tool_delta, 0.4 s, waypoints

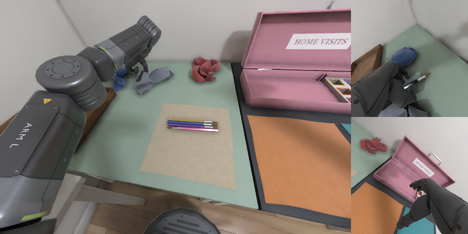R 388 143 172, 0 100 0, 19 0 98, 96, tips 15 -12 123, 21 106 124, 4 106 125, -13 107 122, -28 104 102. L -207 327 544, 1 99 12, 99 1 -11, 10, tips 18 -29 106, 18 -65 108, 6 -44 74, -10 -40 66, -21 -39 60. Base. Head 12 32. Camera 1116, -6 79 61, 100 7 0

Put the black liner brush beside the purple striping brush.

R500500500 L498501514t500500500i500500499m500500500l500500500 B500500500
